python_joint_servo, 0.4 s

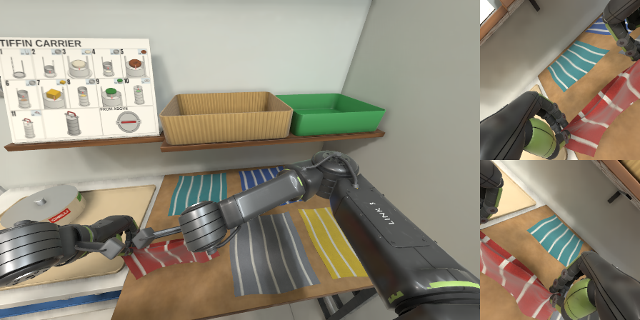R joints 89 11 -91 121 -128 98 -79, 379 51 907, 2 -1 -100, 99 11 2, 0, tips 15 31 123, 23 43 123, 6 42 123, -10 43 56, -22 42 51. L joints 76 79 -77 143 55 -71 60, 370 245 904, 1 1 -100, -99 15 -1, 0, tips 18 -37 122, 23 -52 123, 6 -45 124, -10 -43 56, -22 -42 51. Torso joints 350. Base. Head -9 34. Camera 109 -11 1337, 81 -12 -57, -15 -99 0
right.servo_j([1.562, 0.184, -1.591, 2.113, -2.242, 1.715, -1.372])
right.gripper.move(0.000)
right.move_thumb(0.015, 0.031, 0.123)
right.move_index(0.023, 0.043, 0.123)
right.move_middle(0.006, 0.042, 0.123)
right.move_ring(-0.010, 0.043, 0.056)
right.move_little(-0.022, 0.042, 0.051)
left.servo_j([1.323, 1.375, -1.347, 2.495, 0.968, -1.242, 1.044])
left.gripper.move(0.000)
left.move_thumb(0.018, -0.037, 0.122)
left.move_index(0.023, -0.052, 0.123)
left.move_middle(0.006, -0.045, 0.124)
left.move_ring(-0.010, -0.043, 0.056)
left.move_little(-0.022, -0.042, 0.051)
torso.move(0.350)
base.move(0.000, 0.000, 0.000)
head.move(-0.150, 0.602)

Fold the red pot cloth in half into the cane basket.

right.servo_j([1.559, 0.183, -1.602, 2.113, -2.251, 1.710, -1.367])
right.move_thumb(0.018, 0.057, 0.113)
right.move_index(0.019, 0.033, 0.118)
right.move_middle(0.004, 0.033, 0.116)
right.move_ring(-0.010, 0.042, 0.056)
right.move_little(-0.021, 0.041, 0.052)
left.servo_j([1.321, 1.377, -1.359, 2.495, 0.955, -1.234, 1.047])
left.move_thumb(0.019, -0.060, 0.112)
left.move_index(0.021, -0.043, 0.119)
left.move_middle(0.004, -0.033, 0.117)
left.move_ring(-0.011, -0.043, 0.056)
left.move_little(-0.021, -0.041, 0.052)
torso.move(0.390)
